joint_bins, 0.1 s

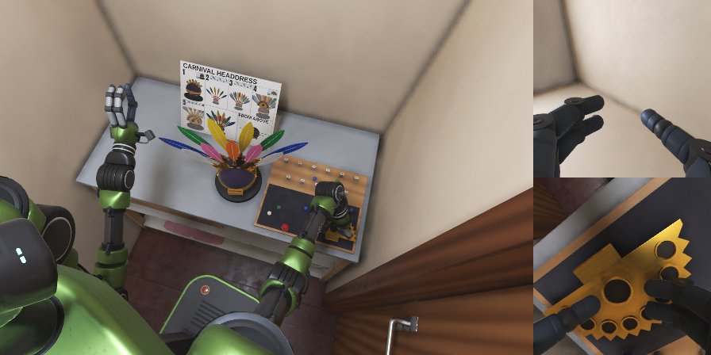R joints 2 21 64 -38 -98 -73, 565 -303 839, 0 0 -100, 34 94 0, 39, tips 0 -28 129, 12 28 131, -12 28 130. L joints 21 -20 141 1 -25 0, 482 372 1348, 66 25 71, 66 24 -71, 38, tips 0 28 146, 12 -27 146, -12 -26 147. Torso joints 723. Base. Camera 147 -226 2022, 38 19 -91, 45 -89 0

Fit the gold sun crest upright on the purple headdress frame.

128 129 127 128 128 128 86 128 128 128 128 128 128 128 128 128 128 128 128 128 128 128 77 128 128 128 128 128 128 128 128 128 128 128 128 128
